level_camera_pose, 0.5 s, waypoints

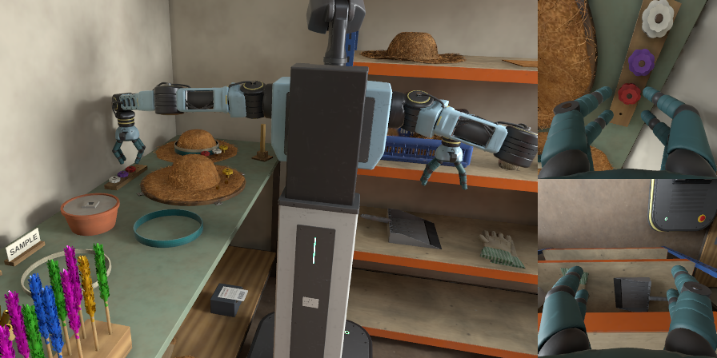R 616 541 1354, 0 100 0, -98 0 22, 112, tips 19 -66 131, 19 66 131, -19 66 131, -19 -66 131. L -521 556 1550, 1 100 0, -100 1 -8, 39, tips 19 28 131, 19 -28 131, -19 -28 131, -19 28 131. Base. Camera 1386, 1 37 93, 100 -3 0
R654635588500600500402500522112t500500500i500500500m500500500r500500500 L370639637501600500400501492039t500500500i500500500m500500500r500500500 B500500500

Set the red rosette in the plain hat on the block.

L369646638500600500400500492039m500500499
